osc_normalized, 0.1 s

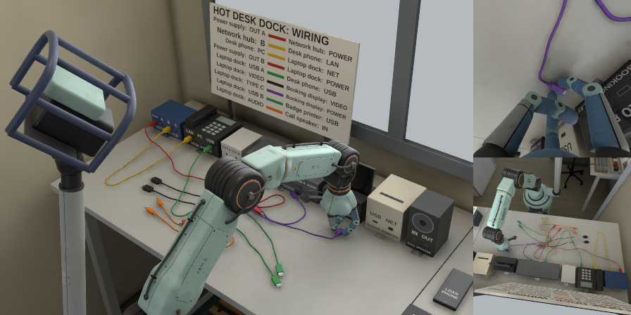R 582 -93 17, 1 0 -100, 100 4 1, 29, tips 0 28 102, 17 10 147, -17 10 147. Base. Camera -501 -759 1179, 59 56 -58, 65 -76 -7

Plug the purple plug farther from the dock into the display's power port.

[-0.001, 0.000, -0.002, 0.000, 0.000, 0.000, 0.60, 0.000, 0.000, 0.000, 0.000, 0.000, 0.000, 0.000, 0.000, 0.000, 0.000, 0.000, 0.000]
